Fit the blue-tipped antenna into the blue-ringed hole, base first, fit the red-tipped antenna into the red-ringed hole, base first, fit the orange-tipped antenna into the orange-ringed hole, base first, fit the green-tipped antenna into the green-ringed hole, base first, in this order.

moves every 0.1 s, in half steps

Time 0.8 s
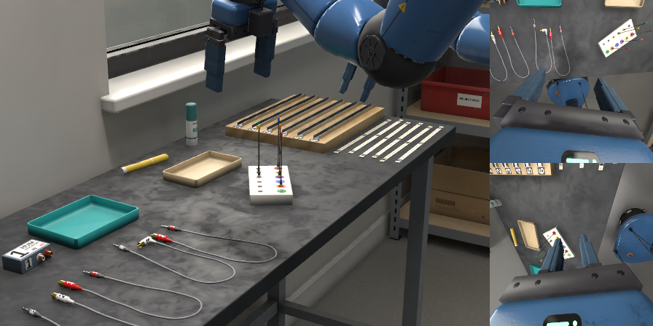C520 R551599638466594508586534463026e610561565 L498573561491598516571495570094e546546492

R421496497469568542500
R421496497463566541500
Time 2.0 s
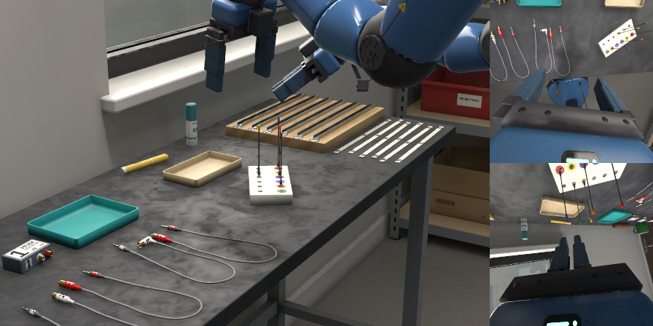C520 R516599636422562501498500400013e606559569 L498573561491598516571495570094e546546492

hold
hold
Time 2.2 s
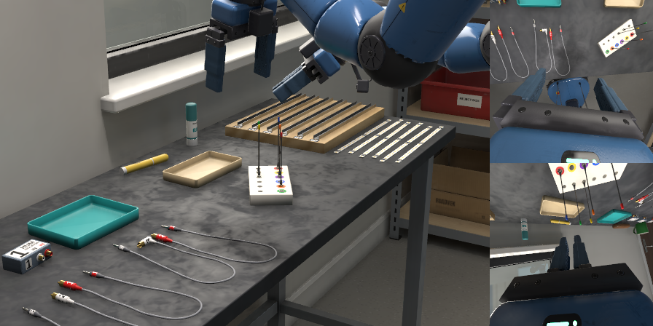C520 R516599636422562501499500400013e606559569 L498573561491598516571495570094e546546492

R500502500
R499510502
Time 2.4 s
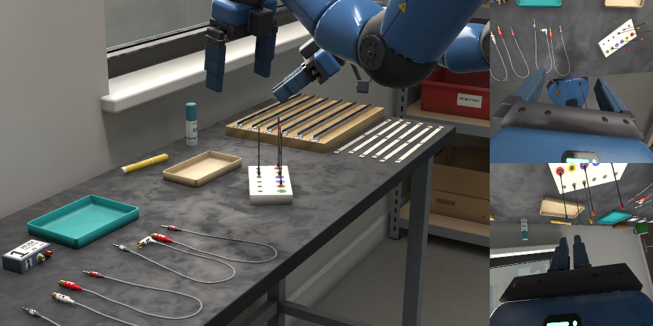C520 R516599636422562501499500400013e606559569 L498573561491598516571495570094e546546492

R496518502
R497528501
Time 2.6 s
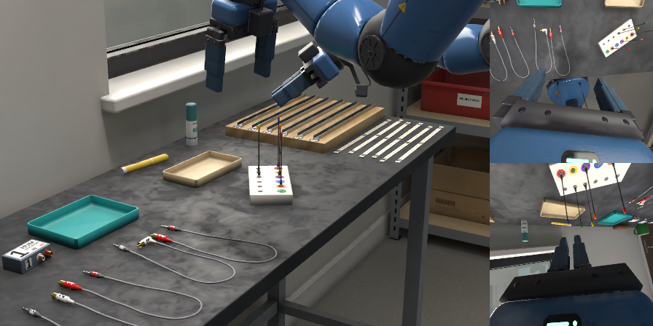C520 R515602637422562501499500400013e605559569 L498573561491598516571495570094e546546492

R500538500
R500540500
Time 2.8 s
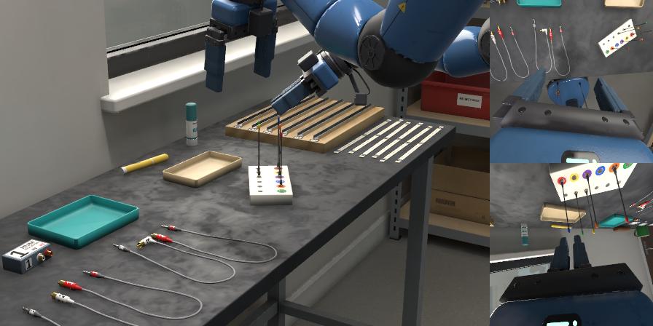C520 R515607637422562501499500400013e605559570 L498573561491598516571495570094e546546492

R500538500
R500530500
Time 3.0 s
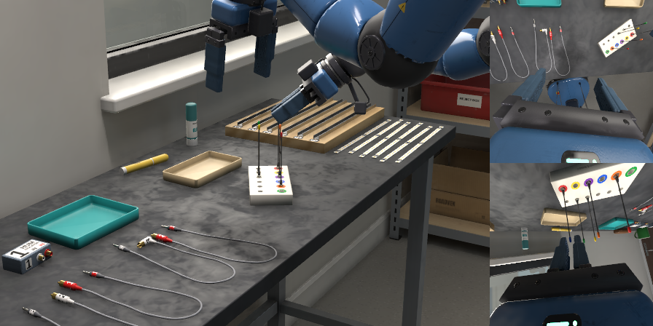C520 R515611637422562501499500400013e605559570 L498573561491598516571495570094e546546492

R502522501
R502512501
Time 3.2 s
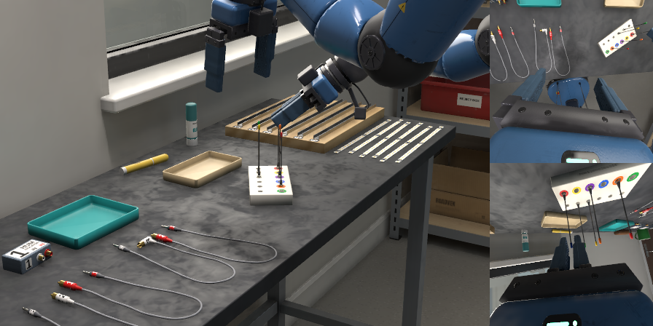C520 R515613637422562501499500400013e604559571 L498573561491598516571495570094e546546492

hold
hold
R501498498498500499487
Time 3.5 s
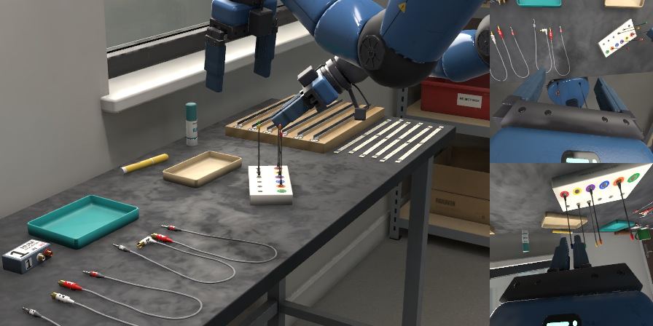C520 R515613637422562501499500400013e604559571 L498573561491598516571495570094e546546492

hold
R500500500
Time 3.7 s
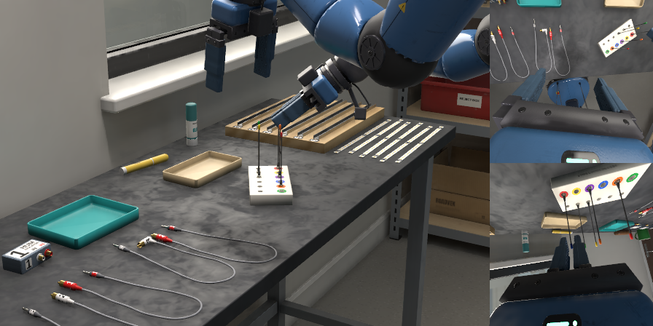C520 R515613637422563501499500400013e604559571 L498573561491598516571495570094e546546492

hold
hold
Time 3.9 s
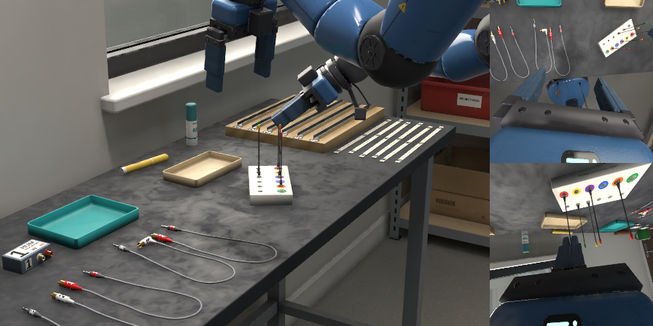C520 R515613637422563501499500400003e604559571 L498573561491598516571495570094e546546492

hold
hold
hold
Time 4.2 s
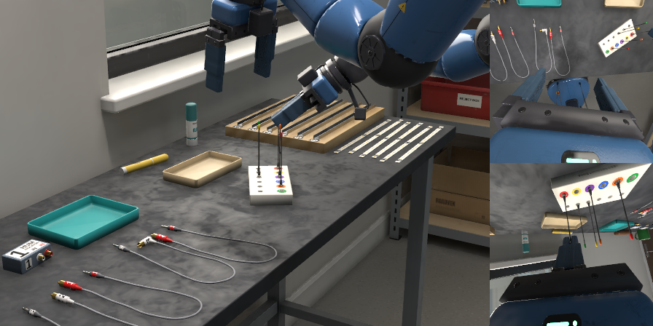C520 R515613637422563501499500400003e604559571 L498573561491598516571495570094e546546492

R500482500
R501464498
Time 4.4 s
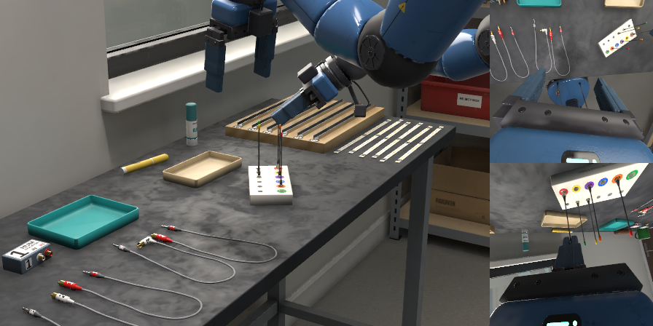C520 R515610637422563501499500400003e604559571 L498573561491598516571495570094e546546492

R507460488
R511464476
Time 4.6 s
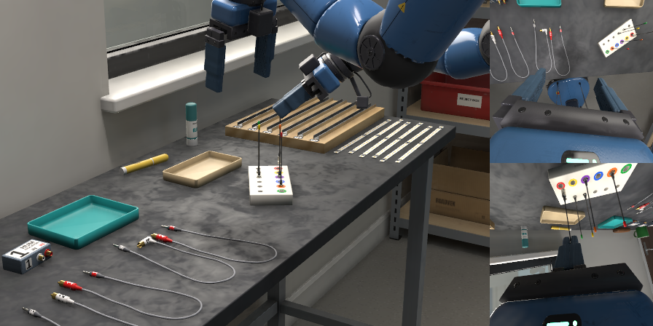C520 R516606635422563501499500400003e605559569 L498573561491598516571495570094e546546492

R516478456 L501498498
R519490439
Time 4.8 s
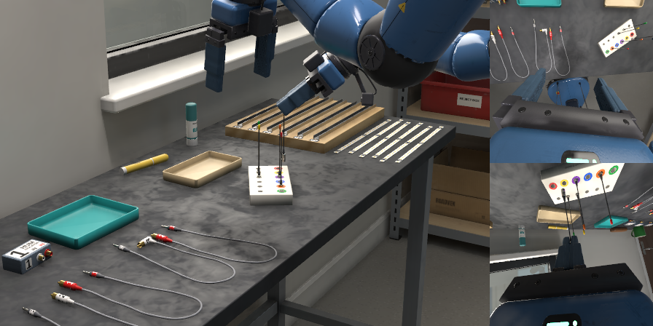C520 R518604629422563501499500400003e608560565 L498573561491598516571495570094e546546492

R509498436
R494502441
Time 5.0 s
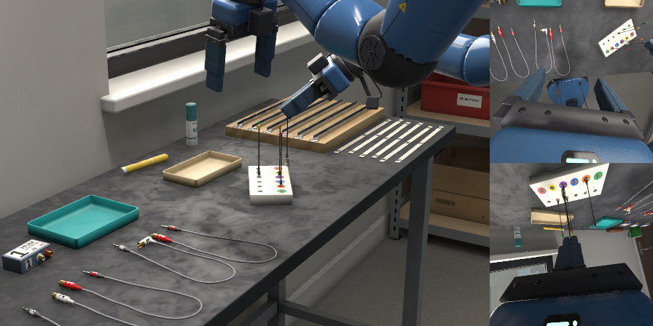C520 R519604623422563501498500400003e612562559 L498573560491598516571495570094e546546492

R483512458
R481520477
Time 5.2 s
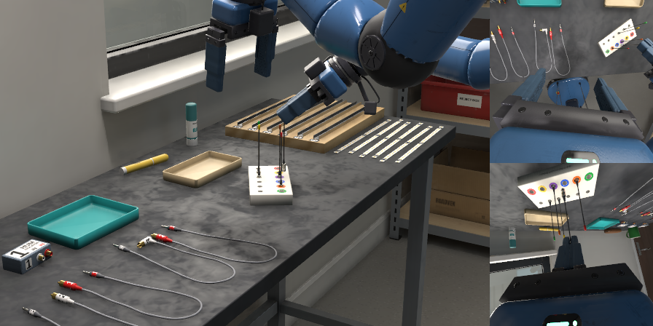C520 R516606618422563501499500400003e613562557 L498573560491598516571495570094e546546492

R487522490500500500500
R497516498
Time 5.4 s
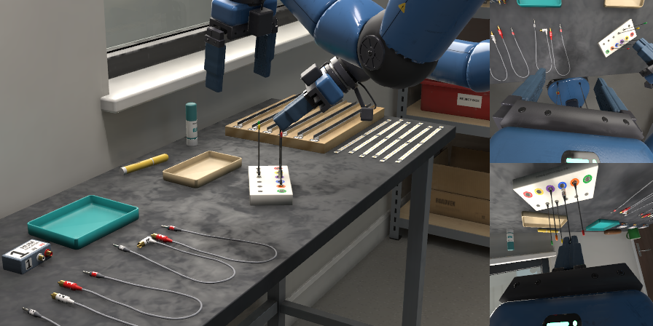C520 R515608618422563501498500400003e613562557 L498573561491598516571495570094e546546492

R500508500
hold
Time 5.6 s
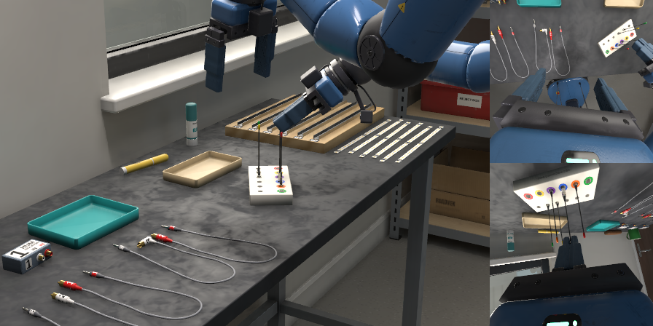C520 R515609618422563501498500400003e612562557 L498573561491598516571495570094e546546492

hold
hold
